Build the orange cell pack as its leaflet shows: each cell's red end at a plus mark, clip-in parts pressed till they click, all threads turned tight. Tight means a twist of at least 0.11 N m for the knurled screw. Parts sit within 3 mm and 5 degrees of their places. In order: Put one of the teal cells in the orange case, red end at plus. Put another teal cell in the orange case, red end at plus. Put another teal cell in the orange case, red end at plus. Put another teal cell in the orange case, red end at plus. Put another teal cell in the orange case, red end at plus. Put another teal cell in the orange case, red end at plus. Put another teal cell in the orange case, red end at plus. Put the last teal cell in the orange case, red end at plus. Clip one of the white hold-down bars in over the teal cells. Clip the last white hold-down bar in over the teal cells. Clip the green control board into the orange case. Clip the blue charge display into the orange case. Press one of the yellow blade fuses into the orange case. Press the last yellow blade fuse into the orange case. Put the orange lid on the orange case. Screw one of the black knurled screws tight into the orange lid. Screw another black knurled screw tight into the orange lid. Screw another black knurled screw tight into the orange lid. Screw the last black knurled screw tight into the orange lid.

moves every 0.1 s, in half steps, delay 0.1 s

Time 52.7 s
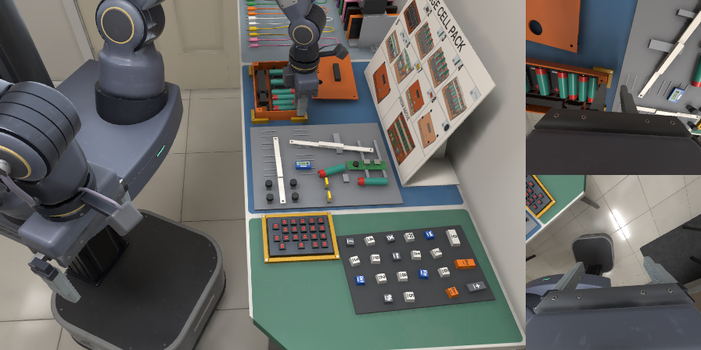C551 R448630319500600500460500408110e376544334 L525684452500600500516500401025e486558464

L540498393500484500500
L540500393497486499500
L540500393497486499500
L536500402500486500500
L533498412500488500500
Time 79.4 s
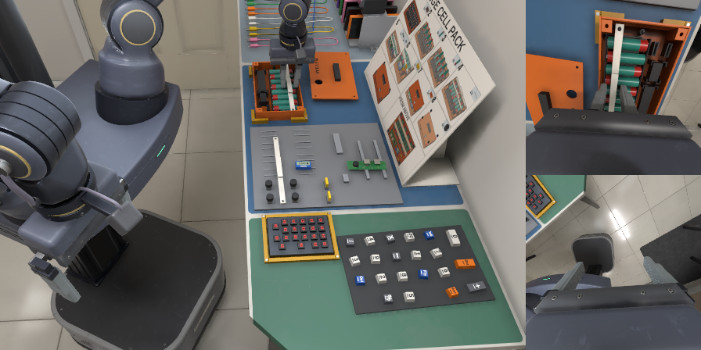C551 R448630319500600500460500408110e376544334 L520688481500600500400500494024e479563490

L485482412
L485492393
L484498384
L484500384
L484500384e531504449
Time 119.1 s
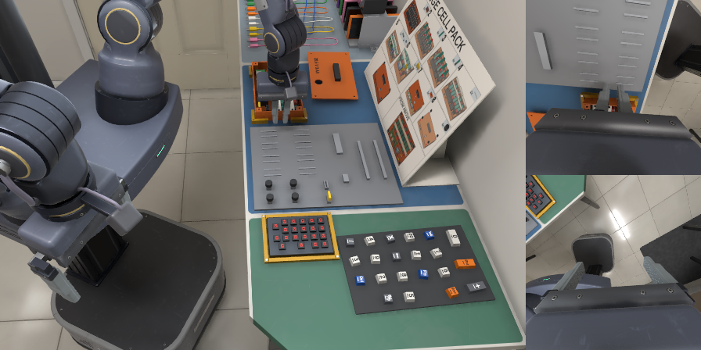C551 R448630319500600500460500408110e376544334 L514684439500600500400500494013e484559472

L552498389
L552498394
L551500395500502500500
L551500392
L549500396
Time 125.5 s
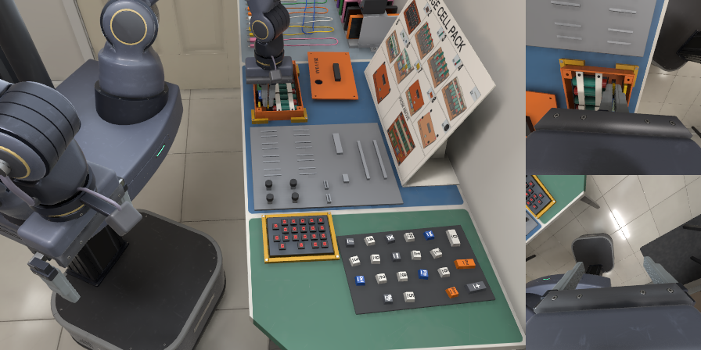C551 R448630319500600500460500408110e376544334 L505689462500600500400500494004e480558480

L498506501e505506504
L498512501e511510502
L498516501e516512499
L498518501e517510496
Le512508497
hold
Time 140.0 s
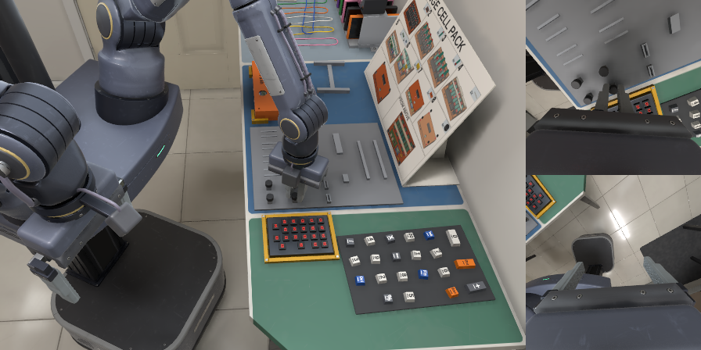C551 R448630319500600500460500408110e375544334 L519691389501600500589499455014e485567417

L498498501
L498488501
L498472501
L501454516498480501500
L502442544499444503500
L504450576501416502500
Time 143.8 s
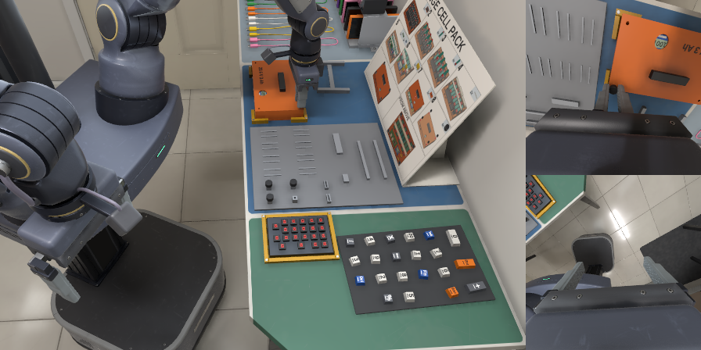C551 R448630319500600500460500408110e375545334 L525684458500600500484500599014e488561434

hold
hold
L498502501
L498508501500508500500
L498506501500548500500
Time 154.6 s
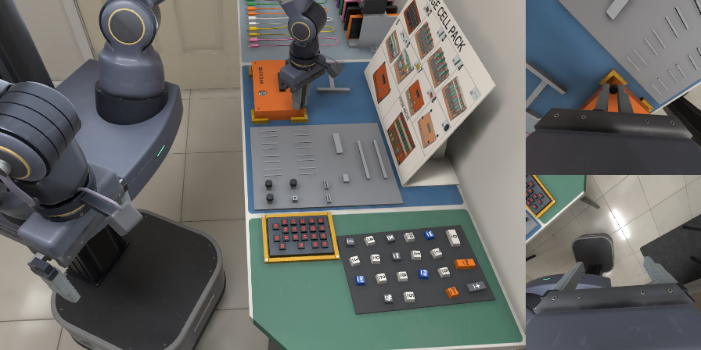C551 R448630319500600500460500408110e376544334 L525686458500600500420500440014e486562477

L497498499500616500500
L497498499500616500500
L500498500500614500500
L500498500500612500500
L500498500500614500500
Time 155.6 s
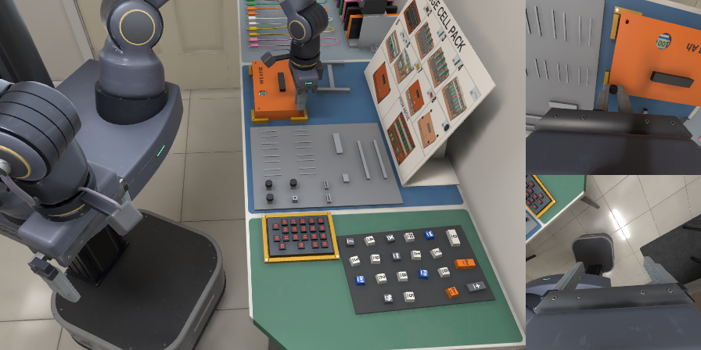C551 R448630319500600500460500408110e376544334 L525686458500600500495500600014e485569491

L497498499500608500500
L498498501500568500500
L498498501500524500500
hold
hold
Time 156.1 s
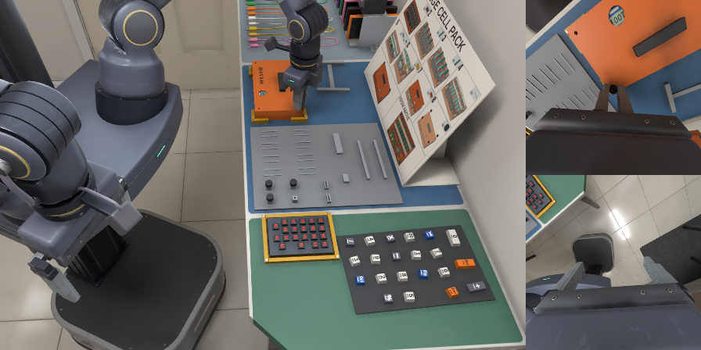C551 R448630319500600500460500408110e375545334 L525686458500600500554500584014e485573496

L497498499500500500510
L497498499500500500508
hold
hold
L500500500500492500500
L500500500500452500500
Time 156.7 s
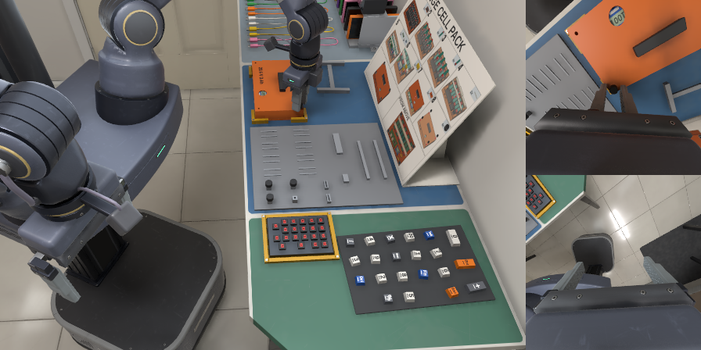C551 R448630319500600500460500408110e376545334 L525686458500600500554500584022e485573496

L498498501500410500500
L497496499500390500500
L497498499500384500500
L498498501502386499500
L500498500502386499500
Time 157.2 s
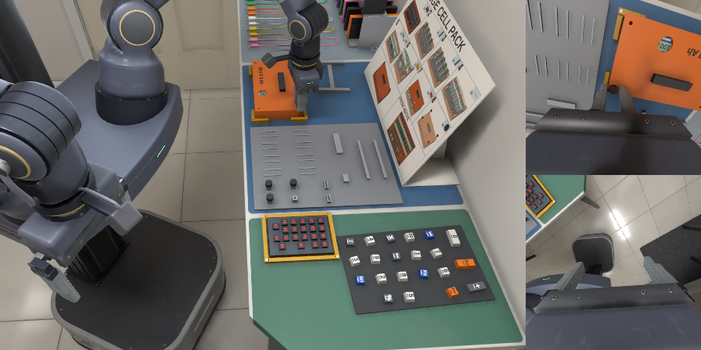C551 R448630319500600500460500408110e376545334 L525687458500600500469500595022e485569491

L499498498500386500500
L497498499500384500500
L498498501500386500500e503490479
L498500501500386500500
L498500501500386500500
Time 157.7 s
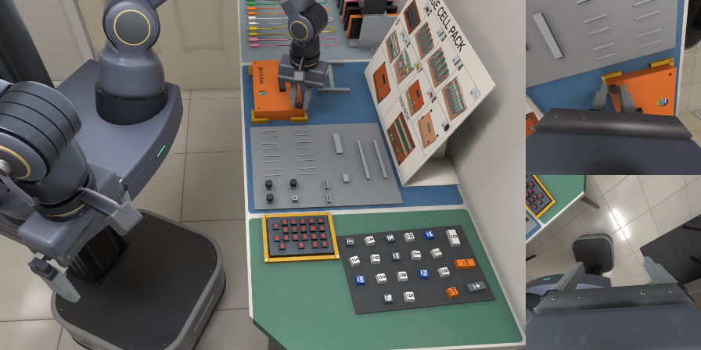C551 R448630319500600500460500408110e376544334 L525686458500600500402500518022e486565484

L497498499500388500500
L497498499500388500500
L497498499500388500500
L500498500500386500500
L500498500500388500500
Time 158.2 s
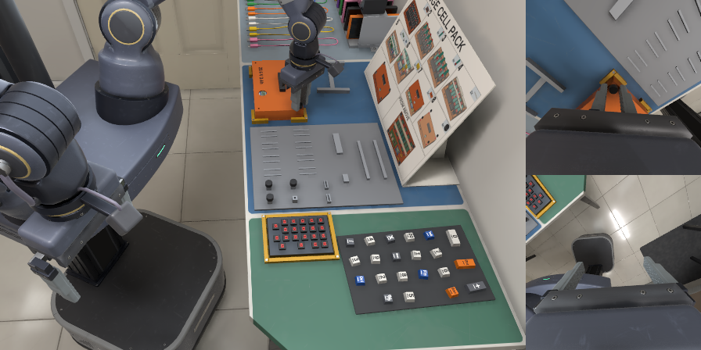C551 R448630319500600500460500408110e376544334 L525686458500600500437500422022e486562476

L498500501500388500500
L497500499500386500500
L497498499500388500500
L497498499500386500500
L498498501500386500500e502496470
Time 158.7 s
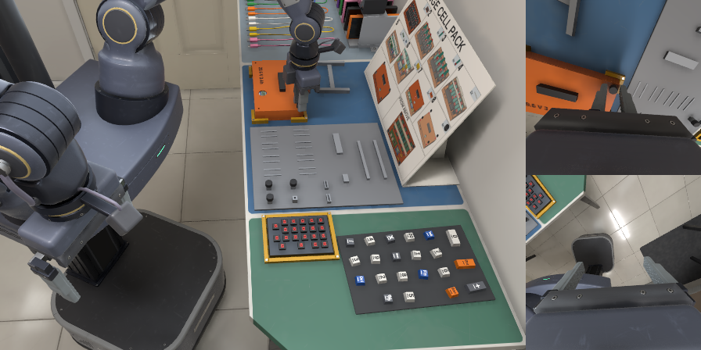C551 R448630319500600500460500408110e376544334 L525686458500600500537500407022e487560467

L498498501500386500500
L498498501500386500500
L497500499500386500500
L500500500500384500500
L500498500500386500500
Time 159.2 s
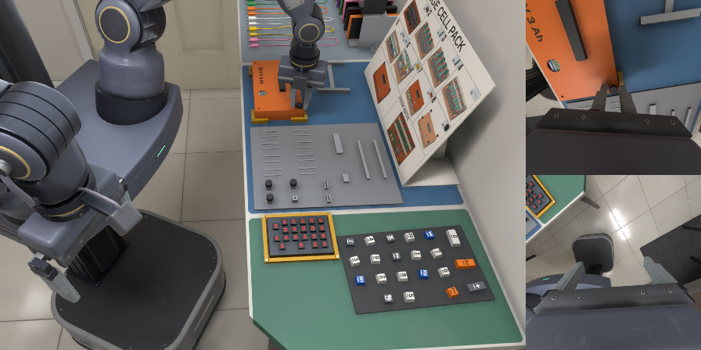C551 R448630319500600500460500408110e375544334 L525687458500600500599500489022e488559457

L498498501500386500500
L498498501500388500500
L498500501500388500500
L498500501502388499500
L497498499502386499500e501508458
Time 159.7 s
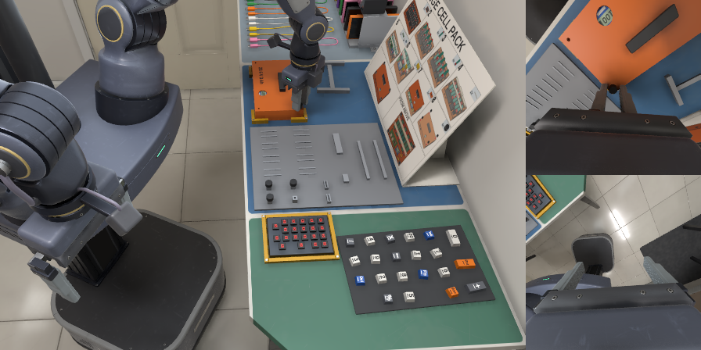C551 R448630319500600500460500408110e375544334 L525687458500600500557500582022e489560445

L497498499500396500500
L498498501499432498500
hold
L498500501500498500500
L498500501
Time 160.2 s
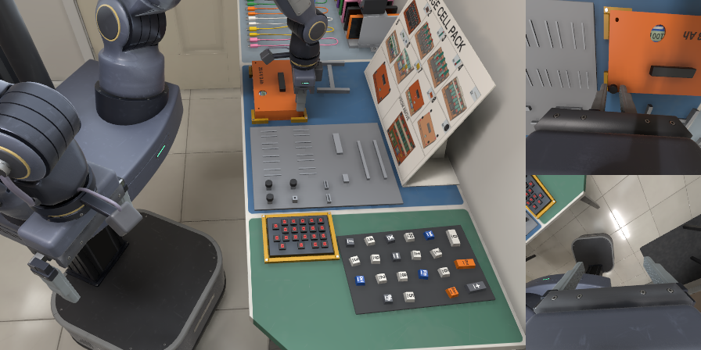C551 R448630319500600500460500408110e375544334 L525686458500600500499500600022e489561438

hold
L498498501500500500478
hold
hold
hold
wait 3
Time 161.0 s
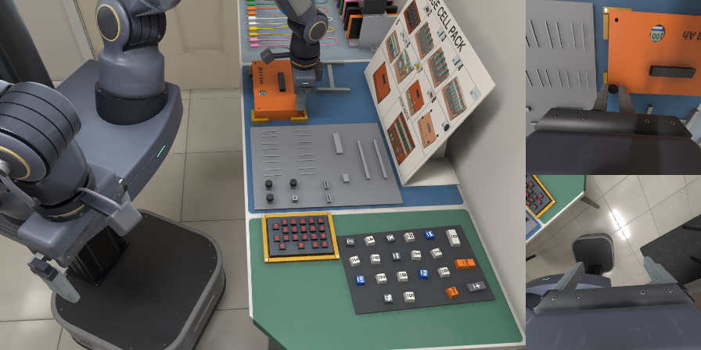C551 R448630319500600500460500408110e375544334 L525686458500600500499500600015e489561437

hold
hold
hold
L498500501500508500500
L498500501500548500500
L498500501500590500500
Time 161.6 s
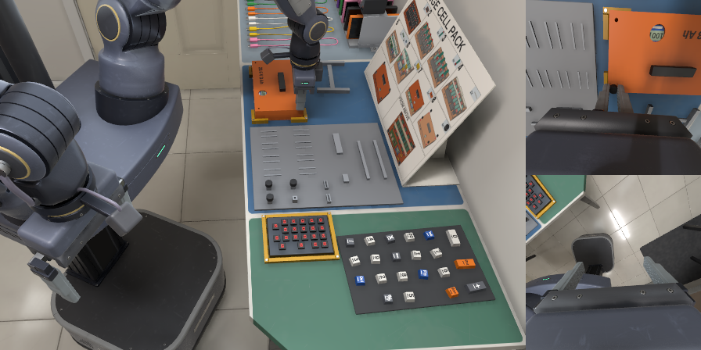C551 R448630319500600500460500408110e375544334 L525686458500600500500500600014e489561438

L498500501500608500500
L498500501500610500500
L498500501500612500500
L498500501500612500500
L498500501500612500500
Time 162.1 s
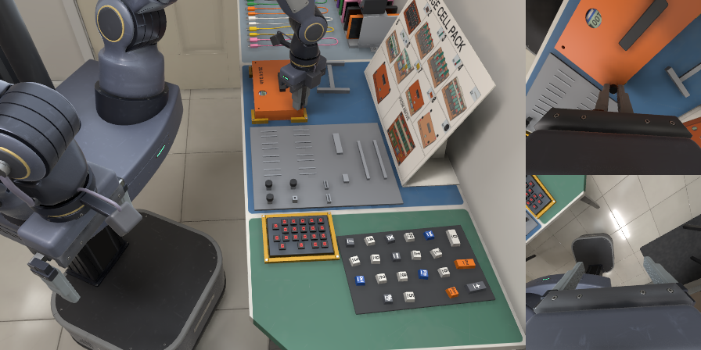C551 R448630319500600500460500408110e376544334 L525686458500600500583500556014e488559448

L498500501500612500500
L498500501500612500500
L498500501498612501500
L498500501498612501500
L500500500500612500500
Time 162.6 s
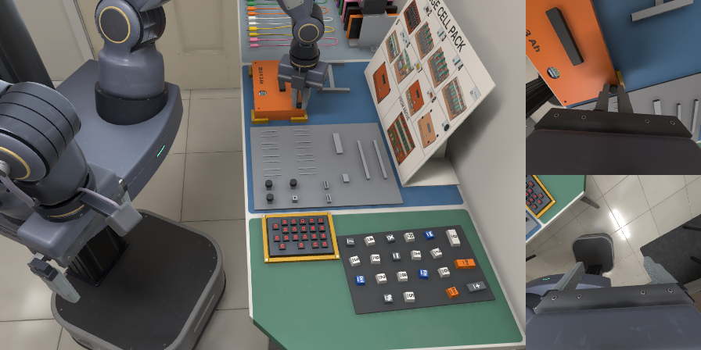C551 R448630319500600500460500408110e376544334 L525686458500600500590500456014e488559459

L500500500500610500500
L500500500500610500500
L500500500500614500500
L500500500499612498500
L499500498499612498500
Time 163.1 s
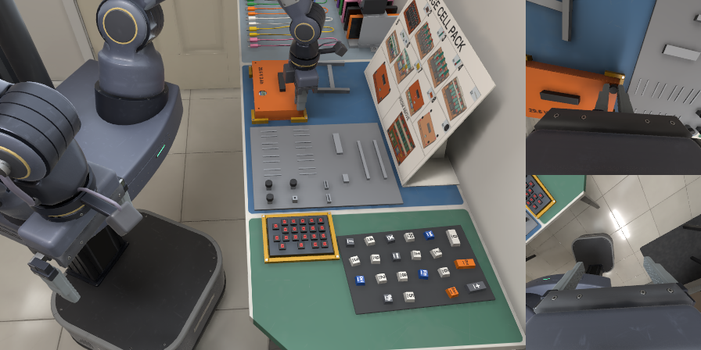C551 R448630319500600500460500408110e376544334 L525686458500600500506500400014e487560469

L497500499500610500500
L497500499500612500500
L497500499500610500500e498514537
L497500499500614500500
L497500499500614500500
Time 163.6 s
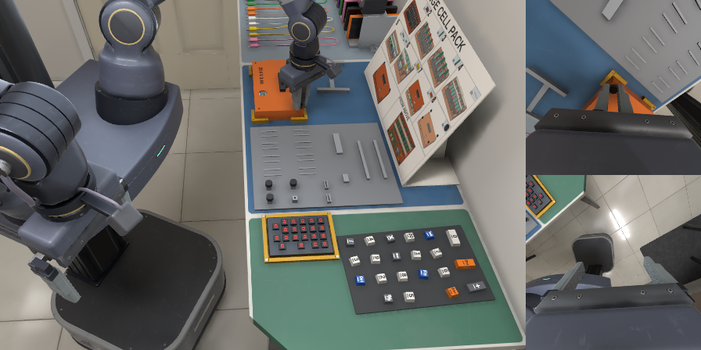C551 R448630319500600500460500408110e376544334 L525687458500600500416500445014e486563478

L497500499500614500500
L497500499500610500500
L497500499500612500500
L497500499500614500500
L497500499500612500500
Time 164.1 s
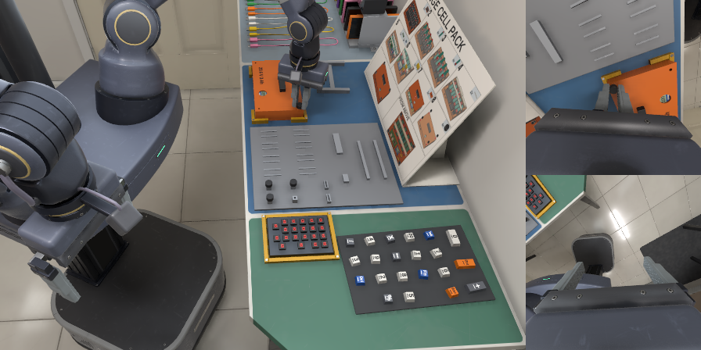C551 R448630319500600500460500408110e376545334 L525687458500600500411500546014e486566486

L498500501500614500500
L498500501500614500500
L498500501500606500500
L498500501500566500500
L498500501500524500500
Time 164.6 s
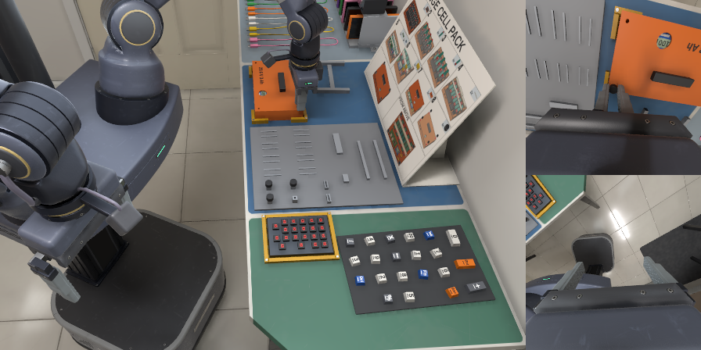C551 R448630319500600500460500408110e376545334 L525687458500600500494500600015e485570492

hold
hold
L498500501500500500510
hold
hold
hold
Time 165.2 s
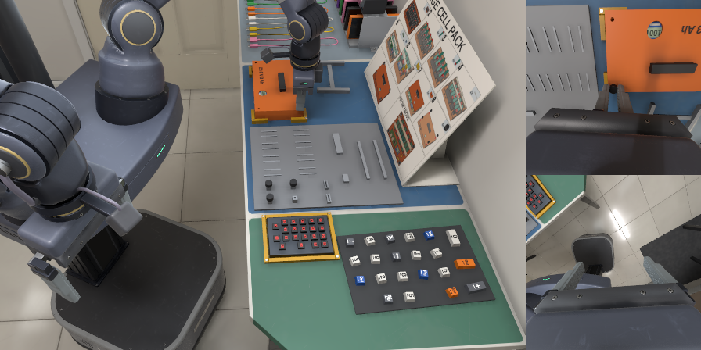C551 R448630319500600500460500408110e376545334 L525687458500600500505500600019e485570493

L497496499
L497482499
L496470493500494500500
L486470464500464500500
L476480430500430500500
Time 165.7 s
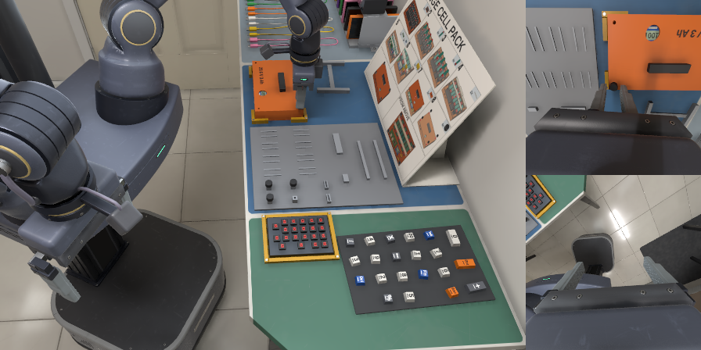C551 R448630319500600500460500408110e376545334 L525683457500600500499500600024e483568492

L468488411500412500500e519484449
L464496404500406500500e524488441
L465500403500404500500e526490433
L463498400500402500500
L464498402500402500500
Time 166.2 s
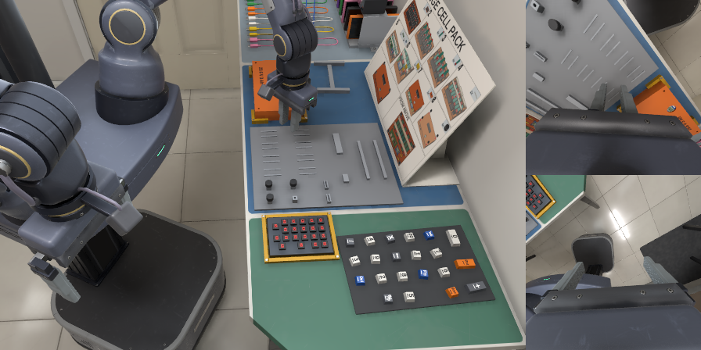C551 R448630319500600500460500408110e376544334 L516681431500600500425500567024e488564477

L463498400500400500500
L464498402500402500500
L465500403498404501500
L470508414497410499500
L476516430499420498500
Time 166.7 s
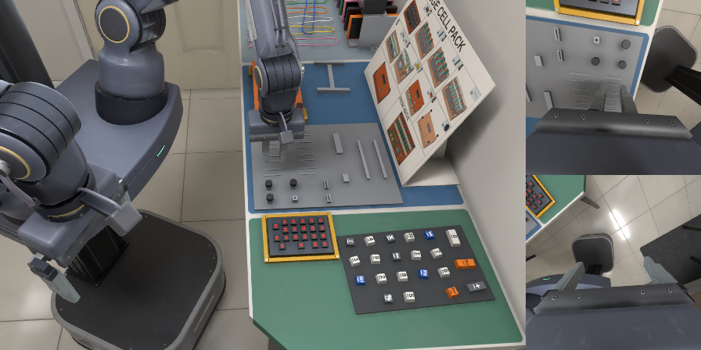C551 R448630319500600500460500408110e376544334 L507681405500600500402500482024e491562454

L486520461500454500500
L492520488500484500500
L498512501
hold
hold
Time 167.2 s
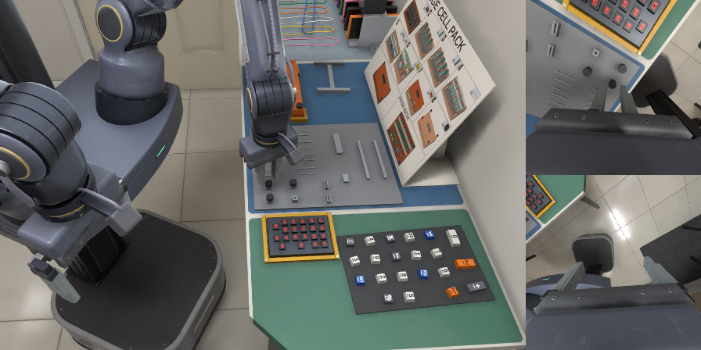C551 R448630319500600500460500408110e375544334 L504686397501600500411501454024e492563441

hold
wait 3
L499510503
L501522502
L500524500
L500516500
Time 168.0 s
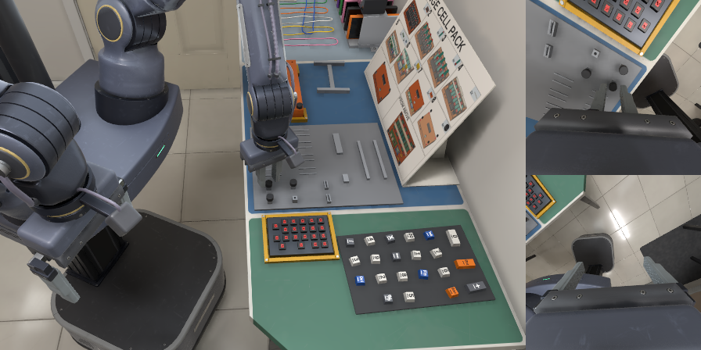C551 R448630319500600500460500408110e375544334 L505689397500600500411500454024e493565440

L498508501
hold
hold
hold
L500500500498500501476
hold
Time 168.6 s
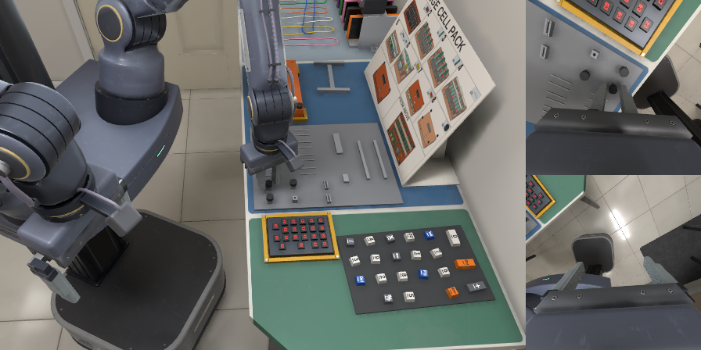C551 R448630319500600500460500408110e375544334 L505691397500600500411500455024e494566438

L499498503500500500500
hold
hold
L498500501
L498490501
L498474501
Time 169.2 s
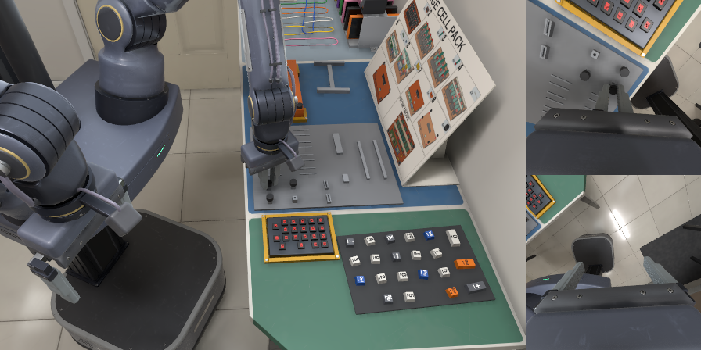C551 R448630319500600500460500408110e375544334 L505690397500600500411500454014e494566439

L498456511500476500500
L497448528500434500500
L496452548500406500500e456458536
L492472565500400500500
L493488576500396500500
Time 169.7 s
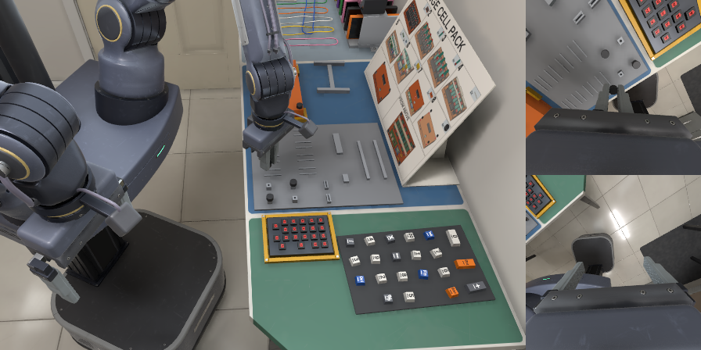C551 R448630319500600500460500408110e375544334 L504679405500600500444500417014e486558445

L492496579500396500500
L491498578500398500500
L491498578500398500500
L492498579500396500500
L494498578500396500500
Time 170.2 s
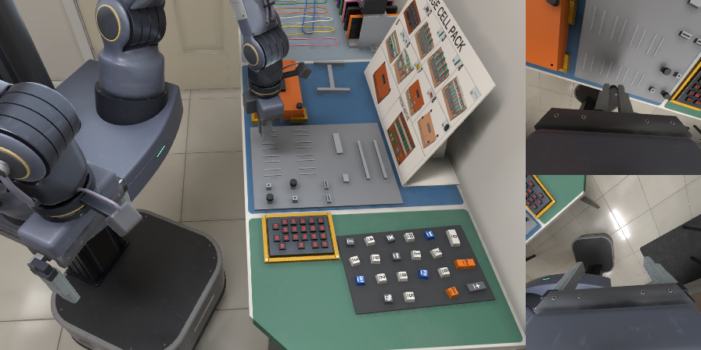C551 R448630319500600500460500408110e376544334 L502679426500600500539500408014e477551452

L492498579500396500500
L492498579500398500500
L492498579500396500500
L492498579501396502500
L494498578501398502500
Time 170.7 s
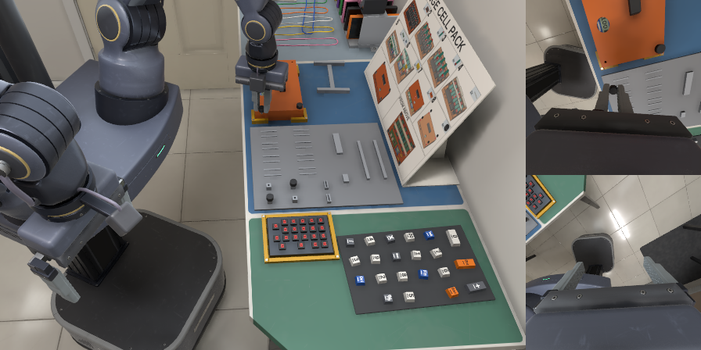C551 R448630319500600500460500408110e376544334 L501678447500600499598500482014e471548457

L491498578502398499500e492498520
L491498578502398499500
L492498579500396500500
L494500578500398500500
L492500579500396500500
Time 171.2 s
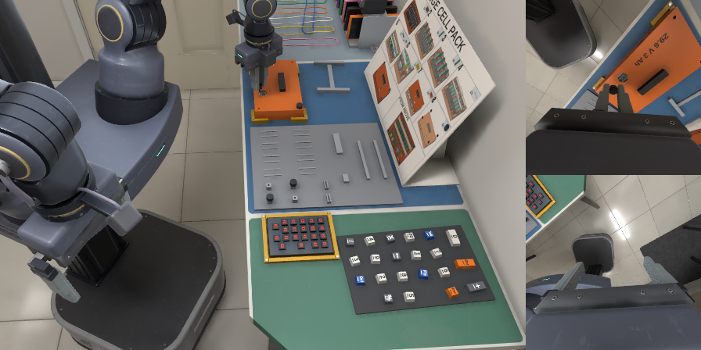C551 R448630319500600500460500408110e376544334 L499678469500600500570500572014e469547463

L492498579500396500500
L492498579501398502500
L493498581503396501500
L493498576502400499500e518512510
L491498578500398500500e528516506
